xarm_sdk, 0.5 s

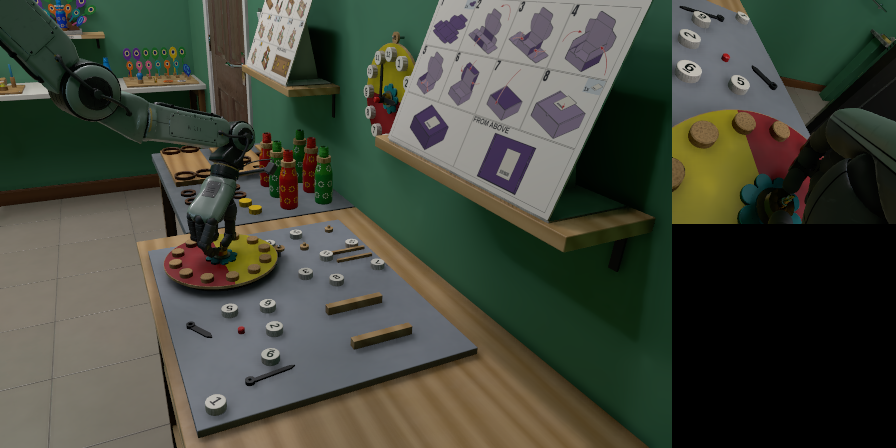R 485 -179 54, 0 0 -100, -99 -13 0, 10, tips 23 35 128, 24 76 130, 8 53 83, -13 50 73. Base. Camera -303 -932 610, 79 45 -42, 51 -86 2
arm.set_servo_cartesian([485.0, -178.6, 53.6, -180.0, 0.0, -82.3])
arm.set_gripper_position(72)
arm.move_thumb(22.8, 35.3, 128.5)
arm.move_index(23.5, 75.6, 130.4)
arm.move_middle(8.2, 52.7, 82.7)
arm.move_ring(-13.3, 49.6, 73.3)
base.move(0.0, 0.0, 0.0)

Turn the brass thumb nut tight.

arm.set_servo_cartesian([483.6, -180.8, 51.8, -180.2, 0.0, -50.7])
arm.set_gripper_position(89)
arm.move_thumb(22.4, 33.2, 128.3)
arm.move_index(23.5, 76.8, 130.4)
arm.move_middle(8.2, 52.7, 82.2)
arm.move_ring(-13.2, 49.6, 73.4)
